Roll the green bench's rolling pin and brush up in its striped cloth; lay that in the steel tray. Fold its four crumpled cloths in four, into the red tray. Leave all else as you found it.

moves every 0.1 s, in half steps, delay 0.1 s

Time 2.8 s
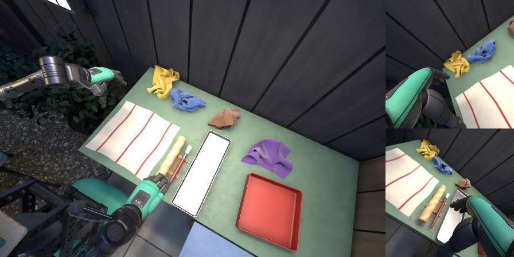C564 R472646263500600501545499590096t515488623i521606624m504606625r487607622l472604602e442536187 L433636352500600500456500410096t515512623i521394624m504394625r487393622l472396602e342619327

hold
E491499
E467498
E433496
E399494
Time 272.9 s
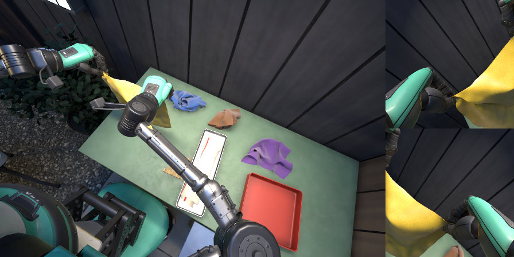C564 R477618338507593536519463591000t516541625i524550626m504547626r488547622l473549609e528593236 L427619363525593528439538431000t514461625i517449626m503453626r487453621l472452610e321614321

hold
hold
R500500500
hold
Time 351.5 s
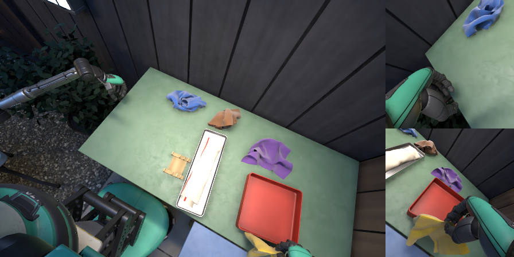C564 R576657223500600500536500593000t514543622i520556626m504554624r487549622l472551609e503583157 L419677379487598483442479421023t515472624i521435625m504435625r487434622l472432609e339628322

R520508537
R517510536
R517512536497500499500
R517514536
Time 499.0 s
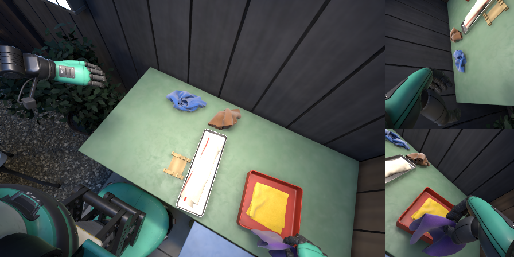C564 R579650227507598516535483592000t515540623i522554626m504555626r488550622l473551609e500593154 L413631359499587550400500498051t515486624i521420625m504420625r487420621l473417609e311607316

R490506478532500490500t503523490m501491496r500498500
R491506480528500491500i497486494l499499500
R493506483525500490500
R495506486519500492500l500499500
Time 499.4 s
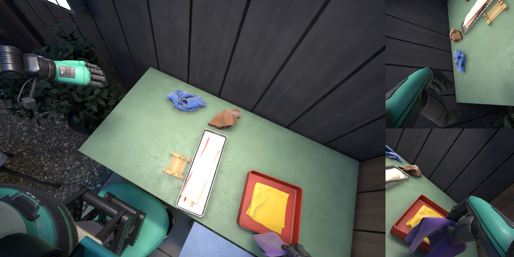C564 R577651223514592536533461586000t515540623i521555626m504555626r488548622l472550609e491604150 L413631359499587550400500498051t515486624i521420625m504420625r487420621l473417609e311607316

R496504491514500495500i499485494
hold
hold
hold
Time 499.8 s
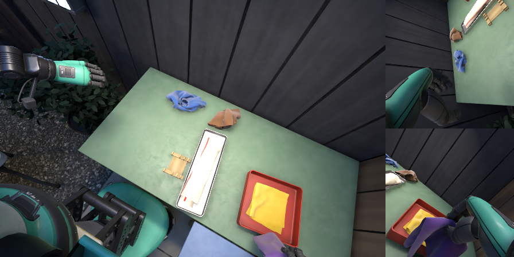C564 R577651222517588543532453582000t515540623i521555626m504555626r488548622l473550609e486611150 L413631359499587550400500498051t515486624i521420625m504420625r487420621l473417609e311607316

hold
hold
hold
hold
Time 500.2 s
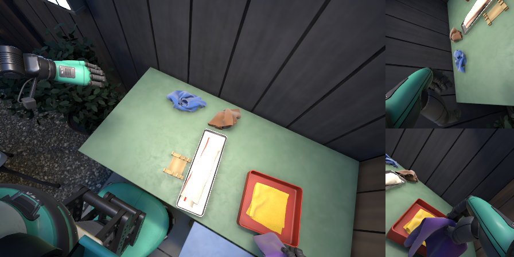C564 R577651222517589543532454583000t515540623i521555626m504555626r488548622l473550609e486610150 L413631359499587550400500498051t515486624i521420625m504420625r487420621l473417609e311607316

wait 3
Rr501505500l499504500
hold
Rr501505500l500504500
Rr500505500l500504500
Rr500505500l500505500
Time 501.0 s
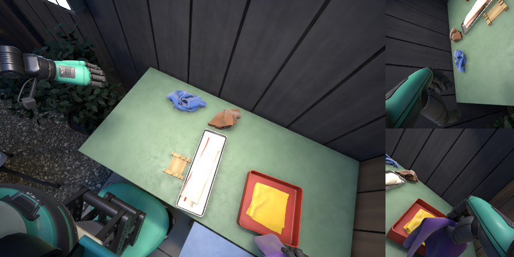C564 R577651222517589543532454583000t515540623i521555626m504555626r489554622l472554609e486610150 L413631359499587550400500498051t515486624i521420625m504420625r487420621l473417609e311607316

Rr500505500l500505500
Rr500505499l500506500
Rr500505499l500507501
Rr500505499l500508501
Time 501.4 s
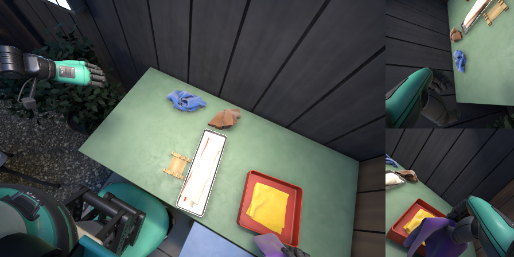C564 R577651222517589543532454583000t515540623i521555626m504555626r489559622l472560609e486610150 L413631359499587550400500498051t515486624i521420625m504420625r487420621l473417609e311607316

Rr499506500l500507500
Rr499507500l501506499
Rr499507501l501506499
Rr500507501l500506500
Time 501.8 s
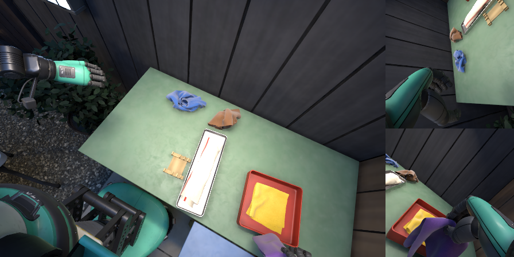C564 R577651222517589543532453583000t515540623i521555626m504555626r488568621l473570609e486610150 L413631359499587550400500498051t515486624i521420625m504420625r487420621l473417609e311607316

hold
Rr500502500
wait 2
R501506494
R502512492498500501500
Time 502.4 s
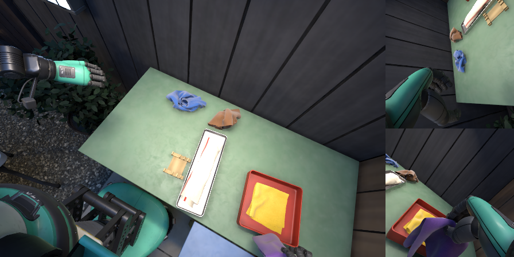C564 R577651222517589543532453583000t514540623i521555626m504555626r488573622l473575610e486610150 L413631359499587550400500498051t515486624i521420625m504420625r487420621l473417609e311607316

R504518488497500502500
R504522488494498502500
R505526489492498503500
R504524492492500503500
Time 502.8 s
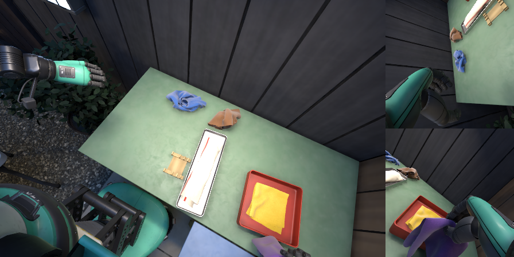C564 R577655220516590541532456584000t514540623i521554626m504555626r488573622l473575610e487611151 L413631359499587550400500498051t515486624i521420625m504420625r487420621l473417609e311607316

R504520502491500504500
R506516513488500503500
R508512526488500503500
R511508534488500503500
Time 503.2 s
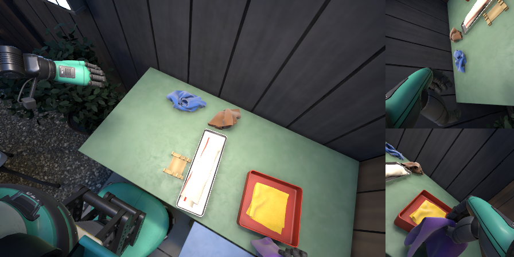C564 R578660220513593535533462587000t514540624i521554626m504555626r488573622l473575610e490609152 L413631359499587550400500498051t515486624i521420625m504420625r487420621l473417609e311607316

R513508540489500505500
R512508543489502505500
R512508543488502503500
R511508541488500503500
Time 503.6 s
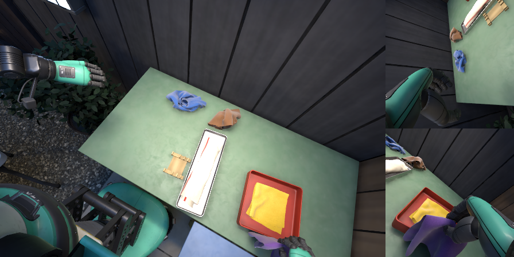C564 R581662227510596528535471589000t514540624i521554626m504555626r488573622l473575610e498604155 L413631359499587550400500498051t515486624i521420625m504420625r487420621l473417609e311607316

R510510537486500505500
R509514535485500506500
R510514532485500506500
R510514532485500506500
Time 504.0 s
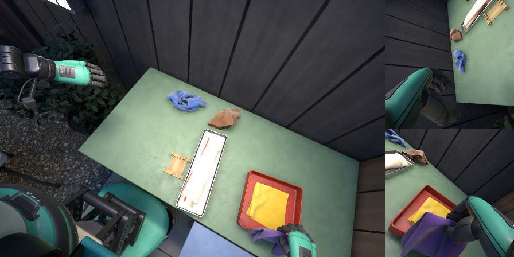C564 R583664235507598518535481592000t514540624i521554626m504555626r488573622l473575610e506599160 L413631359499587550400500498051t515486624i521420625m504420625r487420621l473417609e311607316

R510516532485500503500
R510516532485500503500
R507516529486500505500
R505512525488500503500
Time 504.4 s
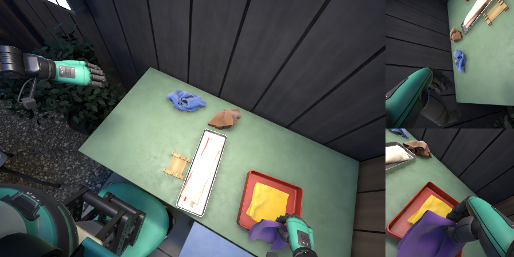C564 R585668241503600508536492593000t514540624i521554626m504555626r488573622l473575610e514595167 L413631359499587550400500498051t515486624i521420625m504420625r487420621l473417609e311607316

R503510519491500504500
R505506514494500502500
hold
hold
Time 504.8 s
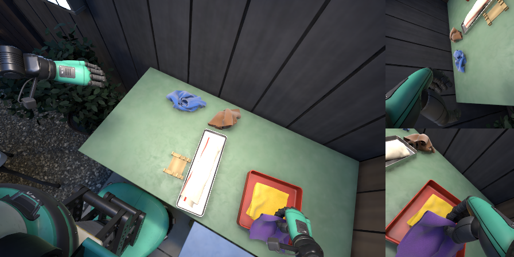C564 R586670246500600501536499593000t514540624i521554626m504555626r488573622l473575610e518593173 L413631359499587550400500498051t515486624i521420625m504420625r487420621l473417609e311607316

hold
R500500500
hold
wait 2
Rm500501499r500505500l500506500
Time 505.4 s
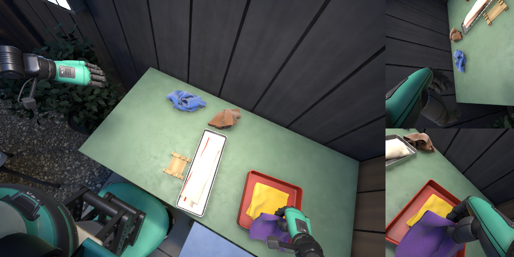C564 R586670246500600500536500593000t514540624i521554626m504555626r488573622l473575610e518593173 L413631359499587550400500498051t515486624i521420625m504420625r487420621l473417609e311607316

Rm500505500r500511501l502505500
Rm500505500r500511501l502504500
Rm500505499r500511500l501503500
Rm500505499r500509499l500503500
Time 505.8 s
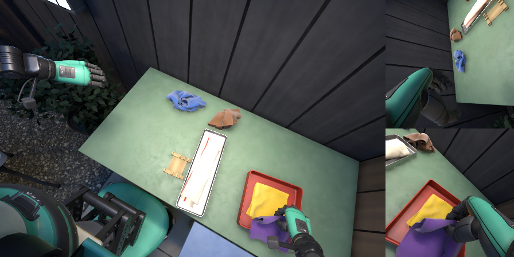C564 R586670246500600500536499593001t514542623i521554626m504562626r488584623l475580610e518593173 L413631359499587550400500498051t515486624i521420625m504420625r487420621l473417609e311607316

Rm500505499r500509499l500503500
Rm500506500l500503500
Rm500506500l500503500
Rm500507500l499504499
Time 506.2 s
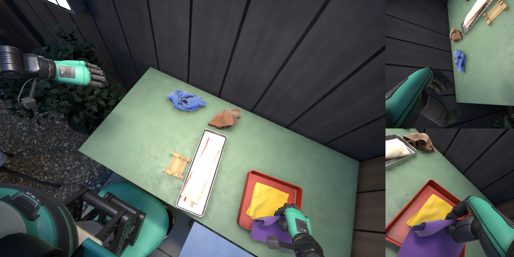C564 R586670246500600500536499593003t513544622i521555626m504568625r488593622l474584610e518593173 L413631359499587550400500498051t515486624i521420625m504420625r487420621l473417609e311607316

Rm500507500l499504499
Rm500507500l499504499
Rm500508500l500501500
Rm500508500l500501500
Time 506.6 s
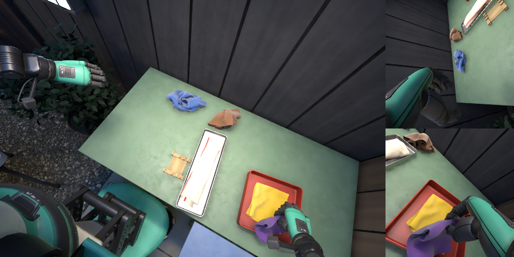C564 R586670246500600500536499593007t512545622i521555626m504578626r488594622l473590609e518593173 L413631359499587550400500498051t515486624i521420625m504420625r487420621l473417609e311607316

Rm500506500l500501500
Rl499502499
Rl499503499
hold
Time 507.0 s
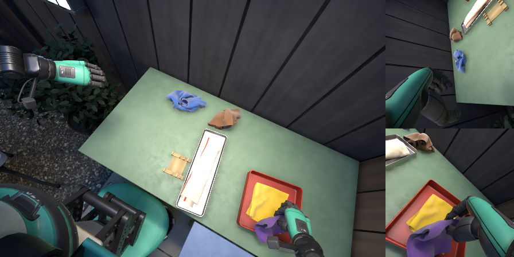C564 R586670246500600500536499593010t512545622i521555626m504585625r488594622l473591608e518593173 L413631359499587550400500498051t515486624i521420625m504420625r487420621l473417609e311607316

Rl500500501
Rl501500500
Rl500502499
hold
